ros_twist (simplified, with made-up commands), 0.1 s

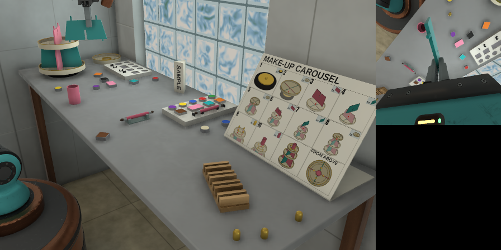R 506 -52 291, 0 -1 -100, 75 66 -1, 5. Base. Camera -443 -1094 516, 76 48 -43, 54 -84 0

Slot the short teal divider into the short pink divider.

twist: {linear: {x: 0.106, y: 0.261, z: 0.045}, angular: {x: 0.00, y: 0.00, z: 0.00}}
gripper: {position: 0.000}
cmd_vel: {linear: {x: 0.000, y: 0.000}, angular: {z: 0.00}}
